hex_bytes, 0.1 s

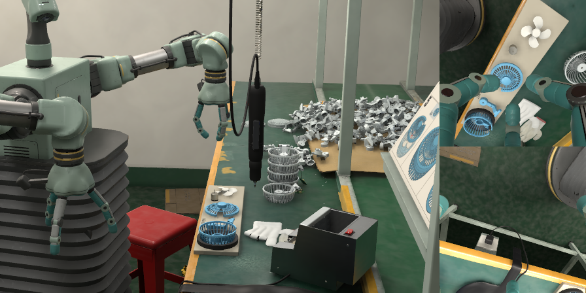R -295 614 1379, 0 100 0, 23 0 97, 142, tips 0 -82 147, 71 41 147, -71 41 147. L -8 574 1966, 0 100 0, 55 0 83, 34, tips 0 25 147, 21 -13 146, -22 -13 147. Base. Camera 786, 0 30 95, 100 -1 0

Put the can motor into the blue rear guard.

8008008008008008000008008008008008008008008008008007F3896800800800C33800800800800800800800800800800800800
